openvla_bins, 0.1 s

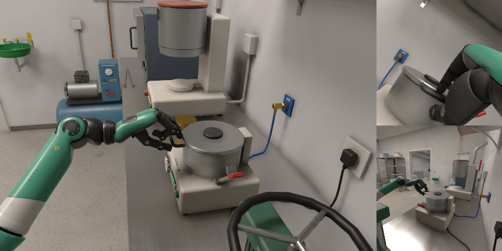R -47 43 795, 70 53 48, 68 -70 -21, 13, tips 21 35 153, 23 83 154, 9 55 85. Camera 616, 3 -88 -48

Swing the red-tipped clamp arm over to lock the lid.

125 125 126 128 128 128 29 128 128 128 128 128 128 128 129 127
